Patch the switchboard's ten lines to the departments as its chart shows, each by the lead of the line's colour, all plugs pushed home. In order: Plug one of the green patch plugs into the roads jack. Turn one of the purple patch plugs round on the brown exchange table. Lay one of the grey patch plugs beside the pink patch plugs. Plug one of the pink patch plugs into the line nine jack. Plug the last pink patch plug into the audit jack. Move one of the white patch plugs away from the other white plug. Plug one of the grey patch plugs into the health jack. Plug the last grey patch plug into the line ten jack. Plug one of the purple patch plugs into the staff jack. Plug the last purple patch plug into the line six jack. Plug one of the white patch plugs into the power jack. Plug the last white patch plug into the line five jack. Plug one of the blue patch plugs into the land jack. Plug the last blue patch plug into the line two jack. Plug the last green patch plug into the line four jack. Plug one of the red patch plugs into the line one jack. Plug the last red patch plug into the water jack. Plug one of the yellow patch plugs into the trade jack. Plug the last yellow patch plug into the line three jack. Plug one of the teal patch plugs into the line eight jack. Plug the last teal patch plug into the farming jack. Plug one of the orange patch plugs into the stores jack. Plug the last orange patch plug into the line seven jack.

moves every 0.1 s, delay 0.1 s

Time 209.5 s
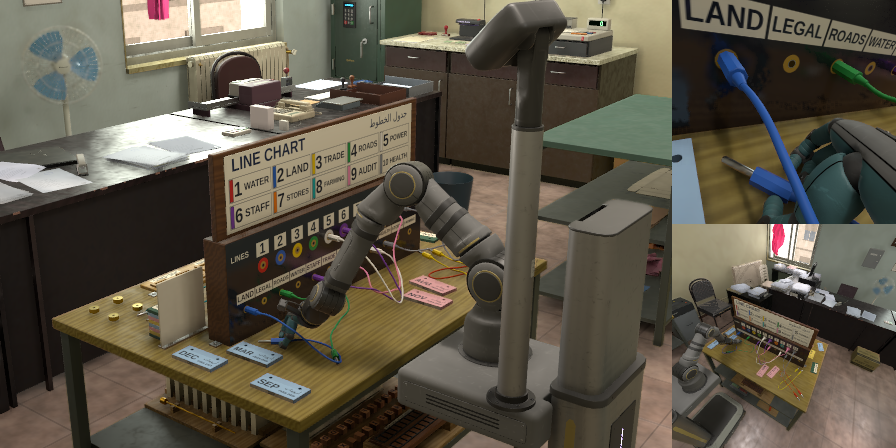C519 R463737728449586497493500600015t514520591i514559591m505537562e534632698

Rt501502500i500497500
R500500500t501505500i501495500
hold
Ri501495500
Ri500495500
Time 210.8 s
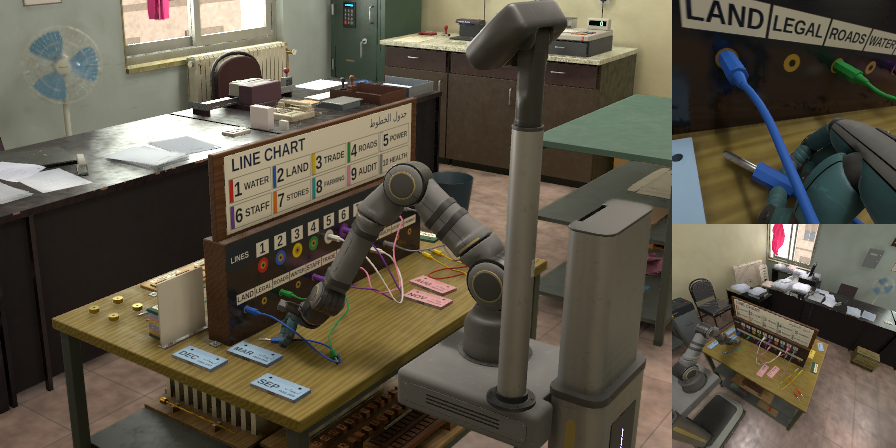C519 R463737728449586497493500600002t514528589i515549590m505537559e534632698

R510492499500502500500t504525483
R515490497500503499500m500500497
R523487494500505499500
R530486490500507499500
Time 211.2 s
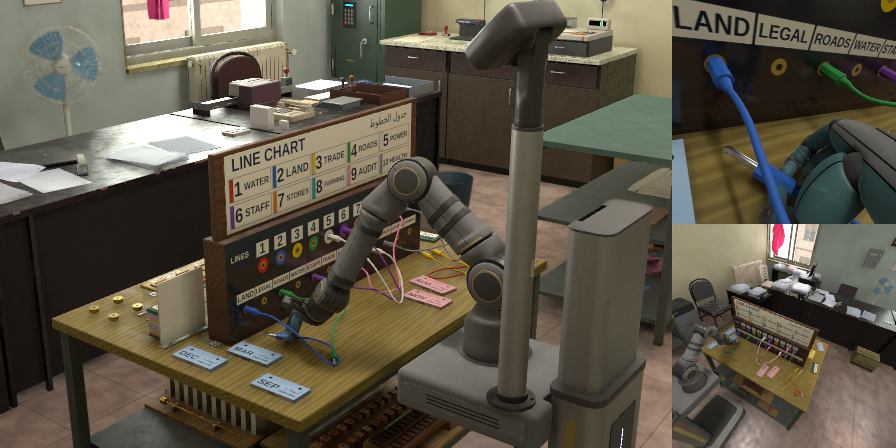C519 R468733727450586498496500600002t515529589i515549591m505537556e537628697

R538487486500509500500i506476480m500500498
R543488484500510500500
R544486485500512500500
R543480489500514499500m500501498
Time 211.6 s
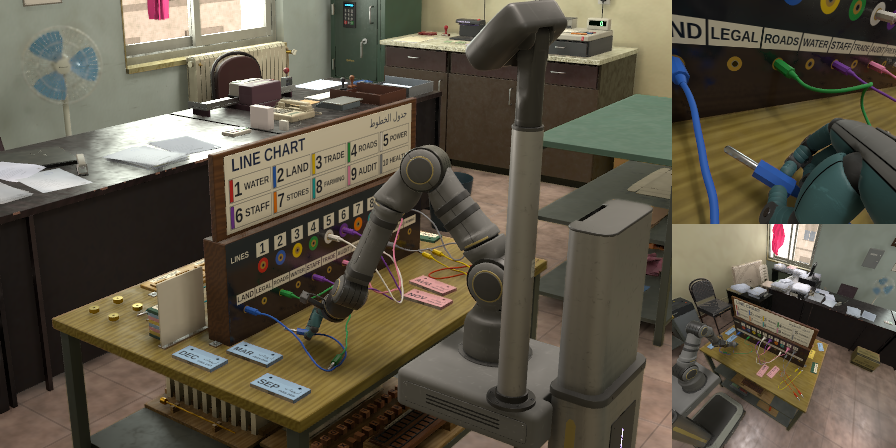C519 R482729722450586504508500600002t515529590i515549591m505537554e543621691

R539471495499516499500
R535463502499518499500
R527456509499520500500
R518453516500520499500
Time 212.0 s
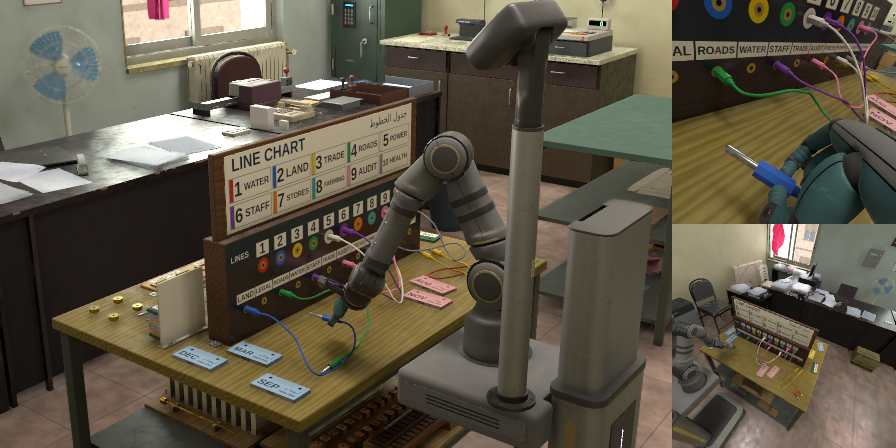C519 R495717722452586515529500596002t515529590i515549591m505538553e555612683

R505456523499519498500
R493462529498517497500
R479470535497515496500
R468477539497513495500
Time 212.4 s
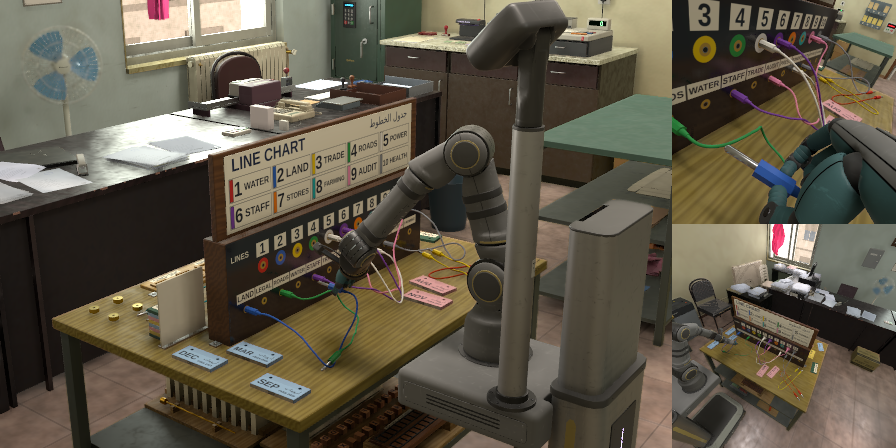C519 R495703731459588523550501587002t515529590i515549591m505538553e560611681

R461484541498511495500
R460488539498508496500
R465492533499506498500
R472495526499504499500
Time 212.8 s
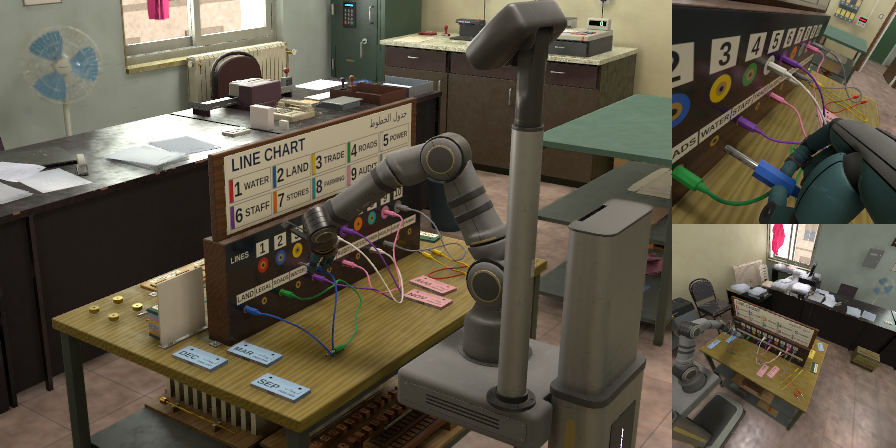C519 R481698745467591524559500580002t515529590i515549591m505538553e548617690

R481497518
R488499512500501500500
R494499506
hold
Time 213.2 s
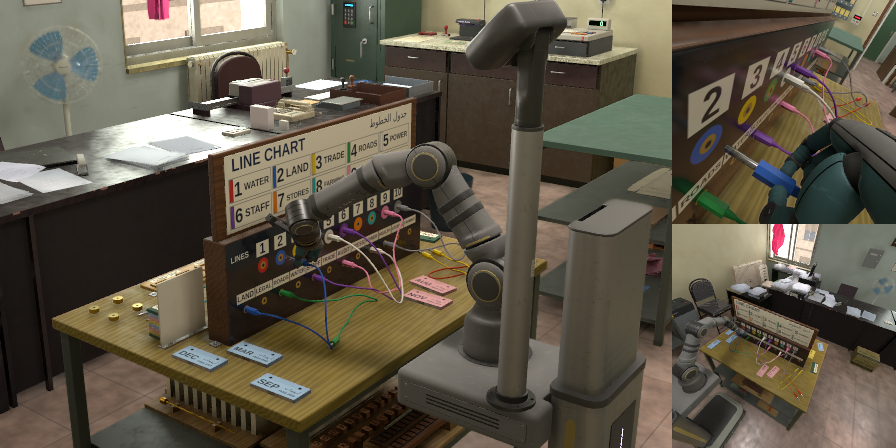C519 R476698750468591525561500579002t515529590i515549591m505538553e544622694

hold
hold
hold
hold
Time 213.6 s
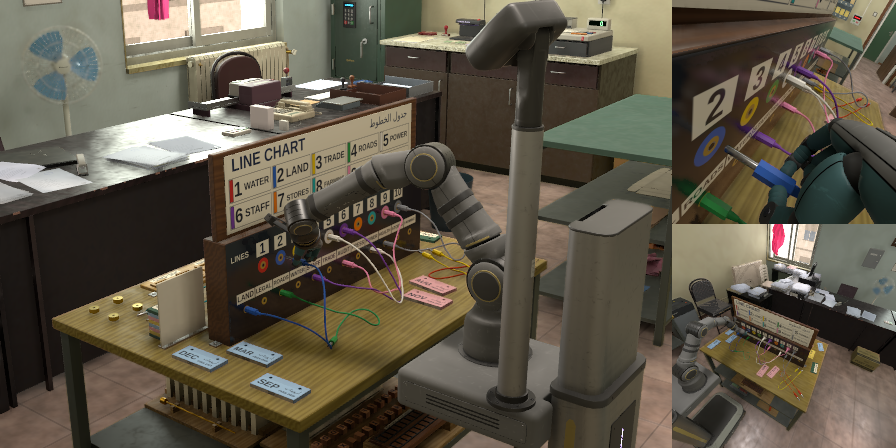C519 R476697750468591525561500579002t515529590i515549591m505538553e544622694

R498500500498501497500
R497501500496501494500
R496502501496501494500
R496501503
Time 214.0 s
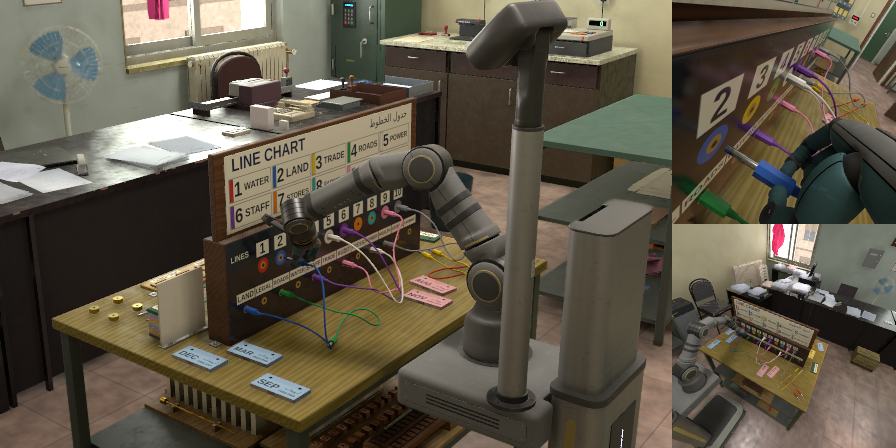C519 R475698750473594522562500578002t515529590i515549591m505538553e542623695

R496500504
R494499505
R493500506
R492500507
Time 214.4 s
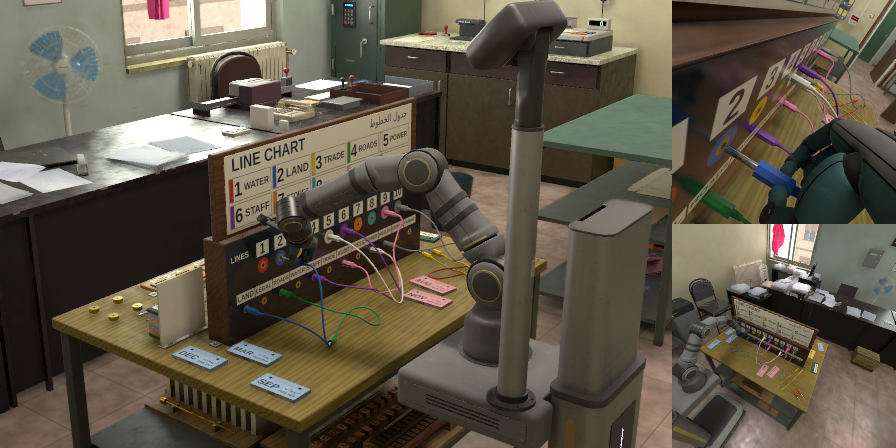C519 R473698751473594522562500578002t515529590i515549591m505538553e540625696

R493499507
R493499506501500501500
R493499506
R492500506501499502500
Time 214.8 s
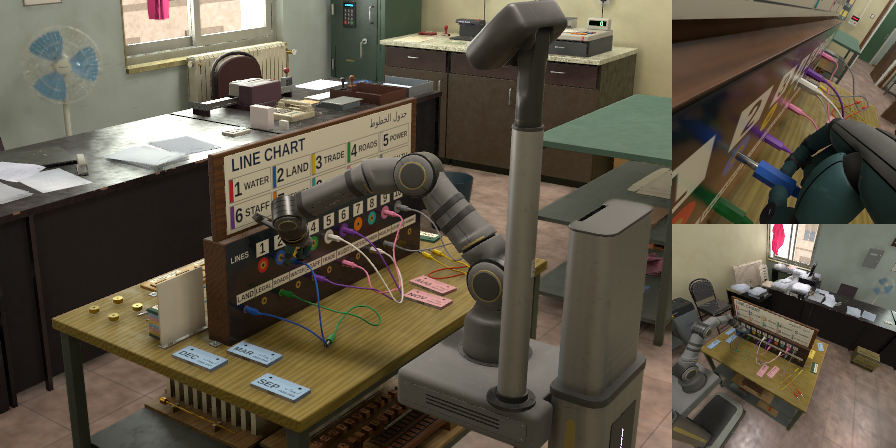C519 R470698753473594522562499578002t514529589i515549591m505538553e538627697

R491500507501499502500t505524484i507476479
R492500507501499502500
R490499508502499502500
R488500509
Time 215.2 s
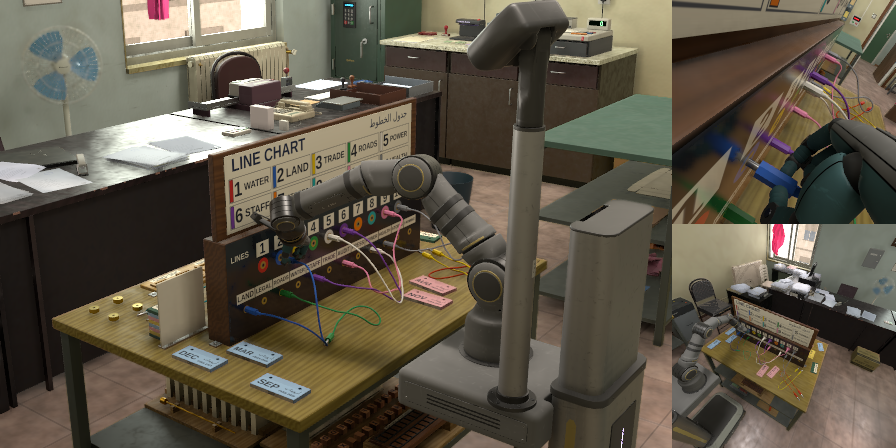C519 R468698755471593523562500579002t514529589i515549591m505538553e537629698

R489501508501500502500
R491500507501500502500
Rt505524483i506476480
hold
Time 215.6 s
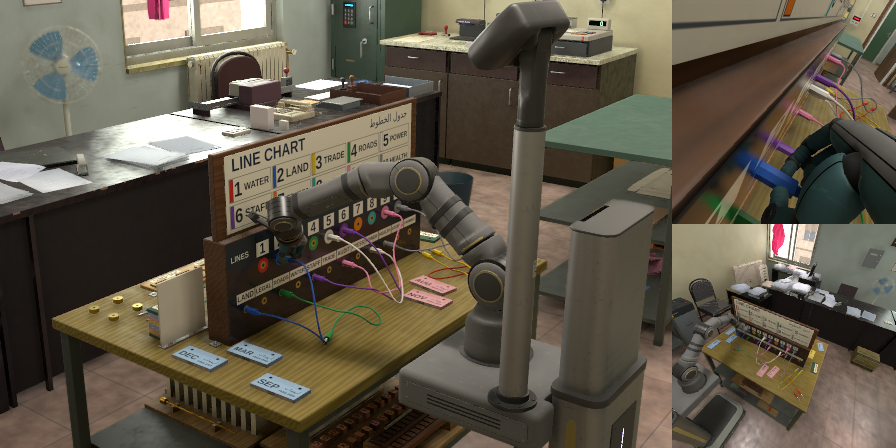C519 R467698756469592525562500578002t513529589i515549591m505538553e536630698

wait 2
R497500503t505519488i505480486
R500500501t502507497i502492496
R501500500t500499500i500499500
R501500499t500499500i500501500
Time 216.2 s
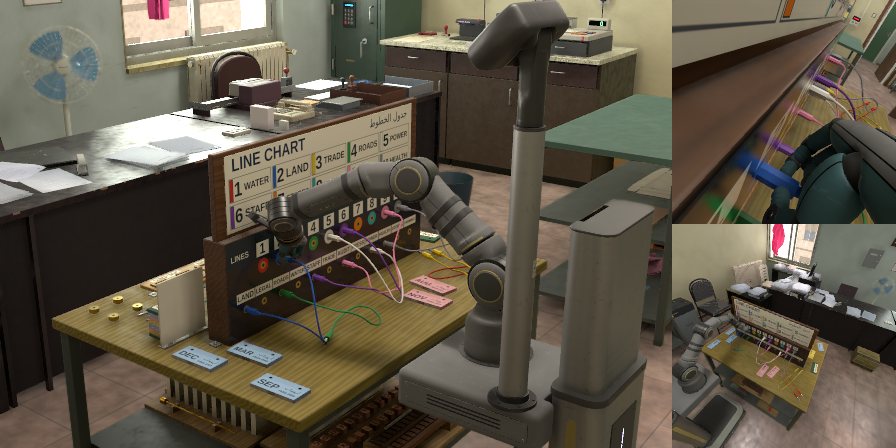C519 R467698756469592525562500579003t513528589i515550592m505538553e536629698

R502498498t499498500i499501500
R506495496i500502499
R510491493501498500500t499494500i499505499m500500501
R514488490503496500500t501493501i499508499m500499505
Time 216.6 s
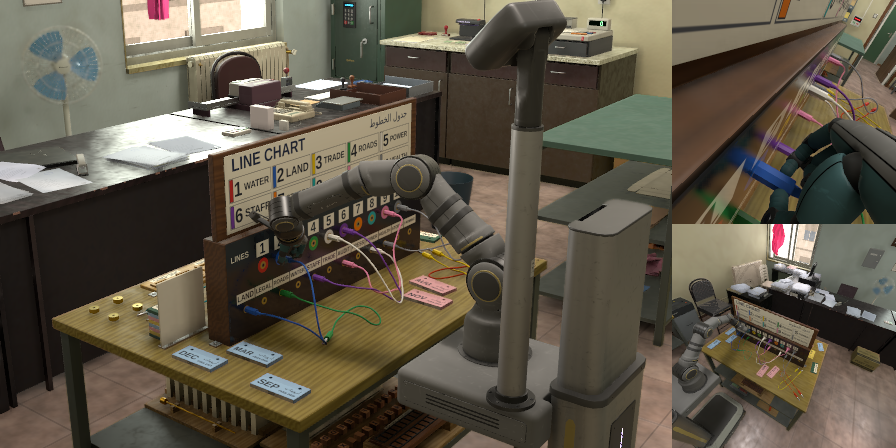C519 R468697755469592525561500579007t512526589i515553592m505538553e538627697

R517487488505493500500t501495501m500500505
R519488487507491500500t502498501i500503500m500500505
R521490487510488500500m500500505
R521492487512485501500
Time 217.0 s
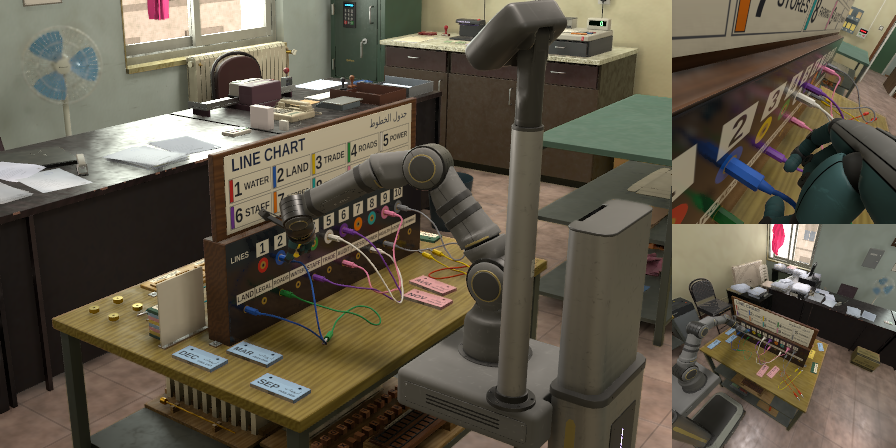C519 R473692751466590528554494584016t513520590i514559591m505538558e546619691

R521493487513483501500m500499503
R521494488513483501500m500499502
R520497489512482500500
R519501490510481500500
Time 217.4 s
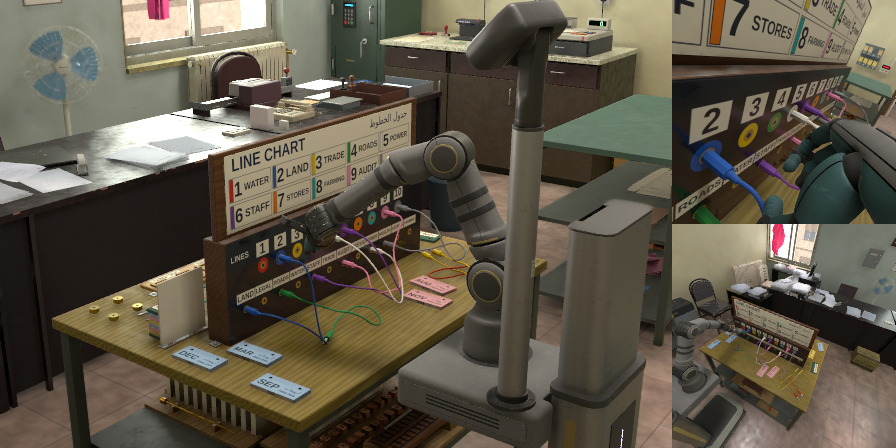C519 R481690746458584535536480591015t514520590i514559591m505536562e556613684

R517504491507480500500
R516508493505479500500
R514510495502478500500
R513513495501478499500
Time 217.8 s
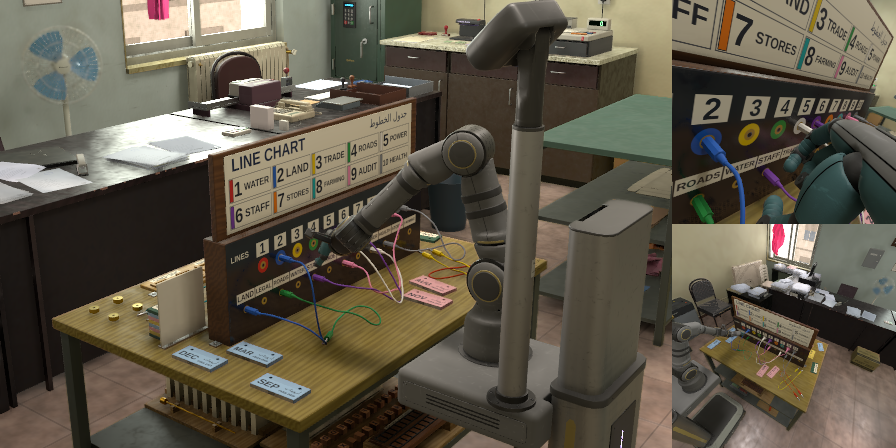C519 R487691743450581531513472595015t514520590i514559591m505536562e563610680

R512514495500478498500
R512514495500477498500
R511514496500477498500
R511514496499477499500
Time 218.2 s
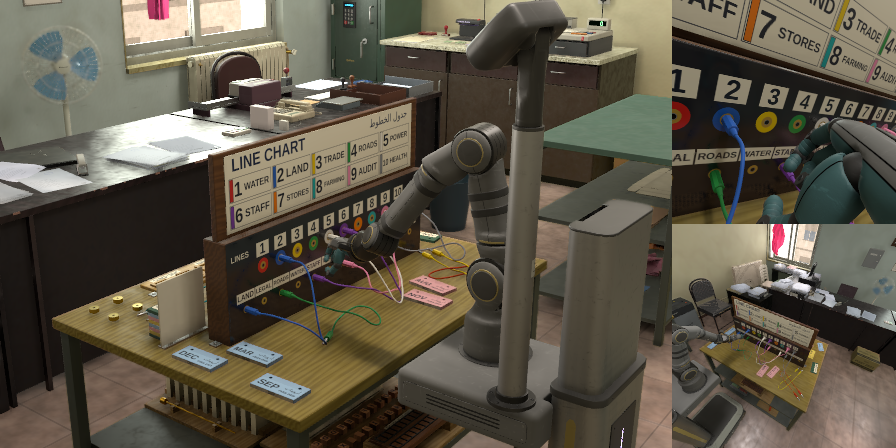C519 R491696741445582516486471595015t514520590i514559591m505536562e566609680

R510515496498477498500
R509516495497477497500
R506517495496478496500
R504518495495478495500
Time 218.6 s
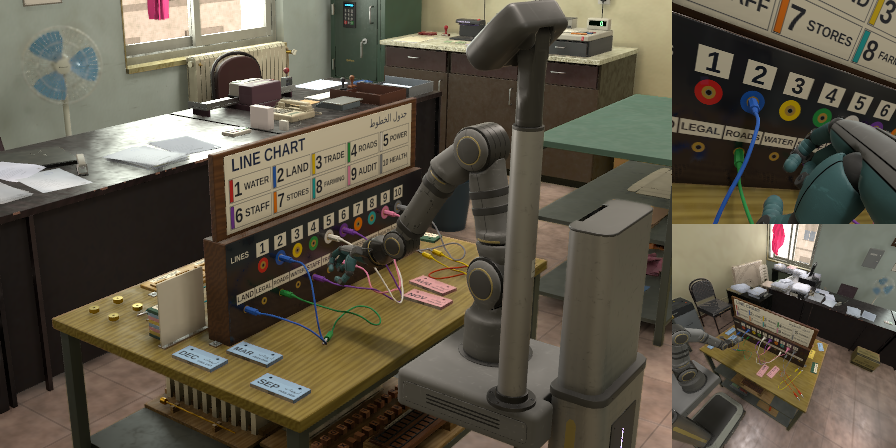C519 R495702739445584499459474588015t514520590i514559591m505536562e567610684

R503518495494478495500
R503519494494478494500
R502520494494479493500
R501520494494479493500
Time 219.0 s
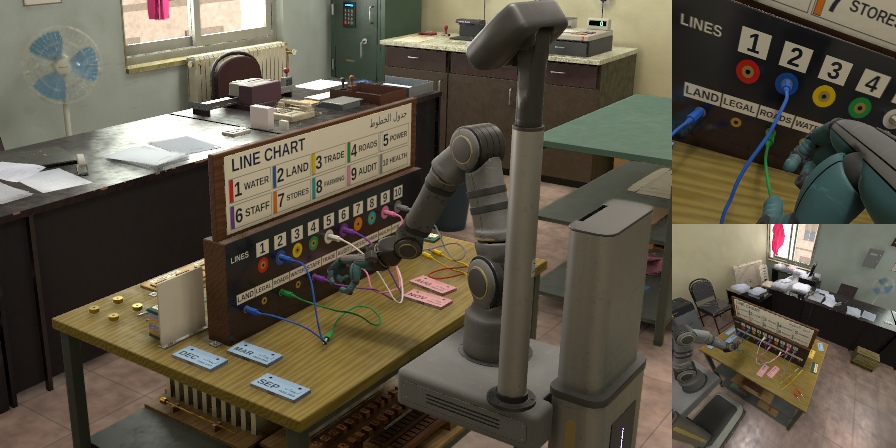C519 R496709736453586480436483575015t514520590i514559591m505536562e566612692

R501521495493479493500
R502522496493480493500
R501524497494482494500
R500526498496485495500
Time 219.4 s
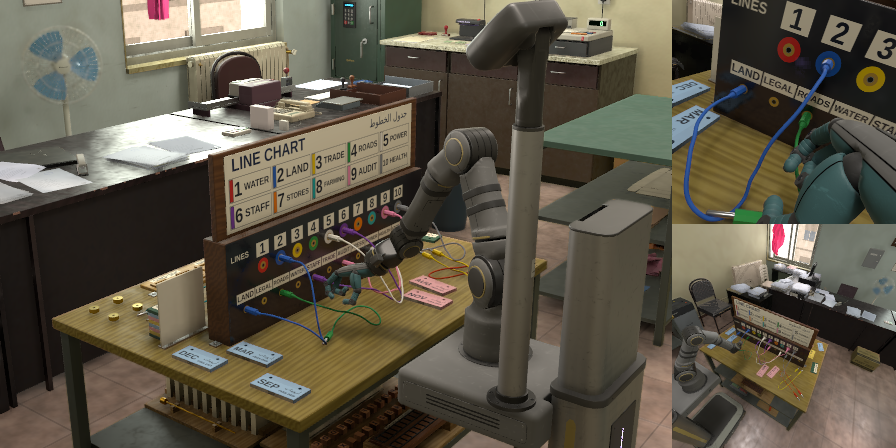C519 R497716734468587463419495558015t514520590i514559591m505536562e563617701

R496528500497489497500
R493528502498492498500
R490526504
R489521505500497500500
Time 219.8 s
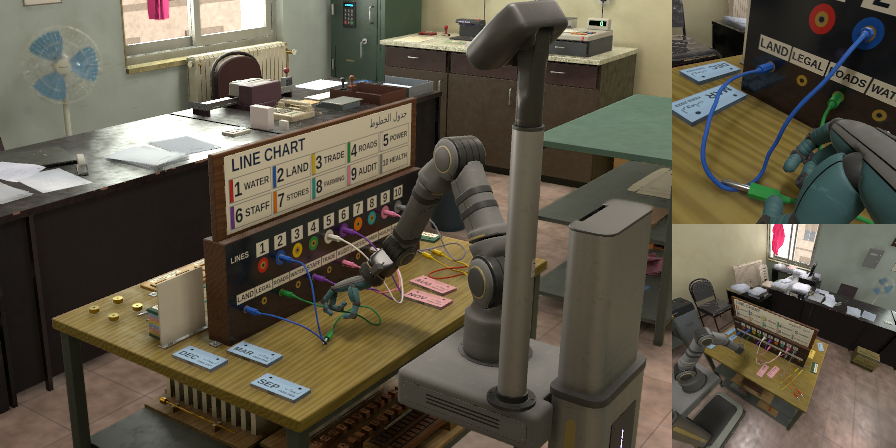C519 R496726734477587455411500546015t514520590i514559591m505536562e558624710

R490514504
R491508503
R495504502
hold
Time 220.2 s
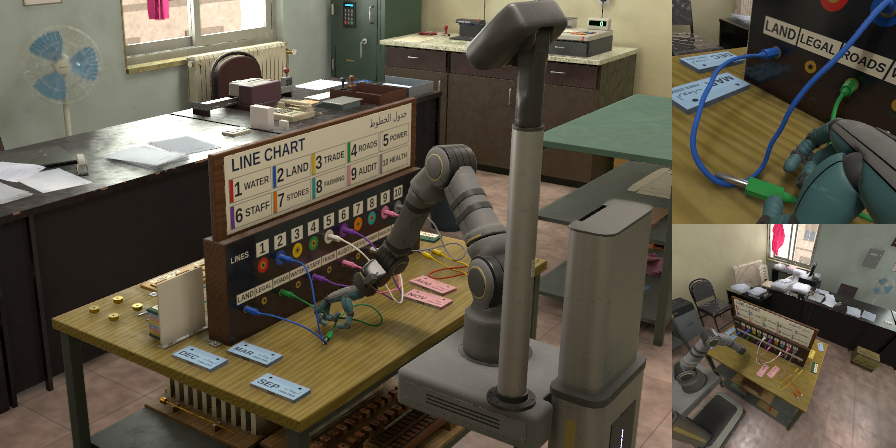C519 R492731735478587455411500545015t514520590i514559591m505536562e556628713

hold
hold
hold
R498503499
R496507499499500501500e501506507
